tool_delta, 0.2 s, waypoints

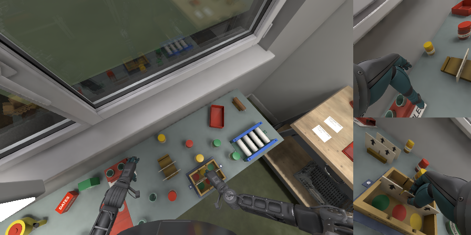R 208 932 -62, -2 100 3, -51 -4 86, 4, tips 15 38 124, 24 56 125, 6 56 125, -10 43 56. L -241 821 -15, 0 100 0, 0 0 -100, 96, tips 15 12 123, 21 -106 124, 4 -106 125, -13 -107 122. Base. Head 0 69. Camera 1774, 0 93 36, 100 0 0

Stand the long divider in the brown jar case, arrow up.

R509506480500501500518t500490500i500509500m500509500r500498505 L500500500 B500500500
